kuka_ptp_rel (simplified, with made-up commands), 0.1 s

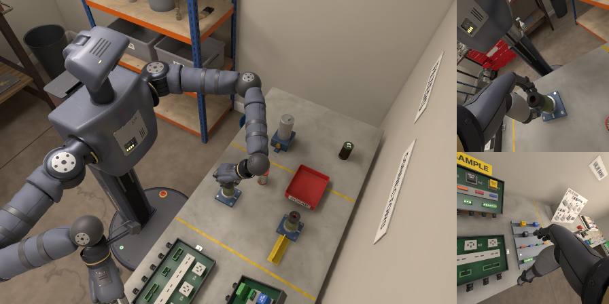R joints 66 89 -47 135 -115 99 -100, 402 -402 237, 0 0 -100, 77 -64 0, 96, tips 15 -12 123, 21 106 124, 4 106 125, -13 107 122, -28 104 102. L joints 92 26 -101 86 127 -95 -114, 441 98 112, 0 -1 -100, 99 14 0, 34, tips 16 -24 124, 24 -73 125, 6 -73 125, -10 -43 56, -22 -42 51. Torso joints 733. Base. Camera 738 -434 1141, -29 51 -81, 87 49 0

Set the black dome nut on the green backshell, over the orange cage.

R: PTP_REL {A1 0.03, A2 0.06, A3 0.09, A4 -0.01, A5 0.11, A6 0.02, A7 -0.06}
L: PTP_REL {A1 0.16, A2 1.71, A3 -0.11, A4 1.27, A5 1.09, A6 3.09, A7 4.29}
L: GRIP(38.8)
L: SET_thumb({thumb_x 0.1, thumb_y 1.3, thumb_z 0.0})
L: SET_index({index_x 0.0, index_y -1.2, index_z 0.0})
L: SET_middle({middle_x 0.0, middle_y -1.2, middle_z 0.0})
